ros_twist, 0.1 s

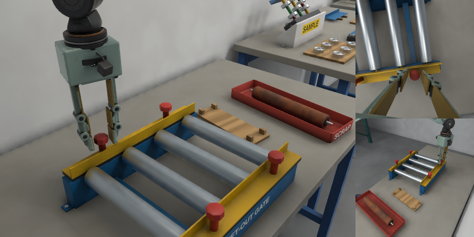R 844 626 148, 0 0 -100, 28 96 0, 47. Base. Camera 224 1004 611, 59 -62 -51, -73 -69 -1

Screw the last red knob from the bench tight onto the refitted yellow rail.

twist: {linear: {x: 0.000, y: 0.000, z: 0.000}, angular: {x: 0.00, y: 0.00, z: 0.68}}
gripper: {position: 0.007}
cmd_vel: {linear: {x: 0.000, y: 0.000}, angular: {z: 0.00}}
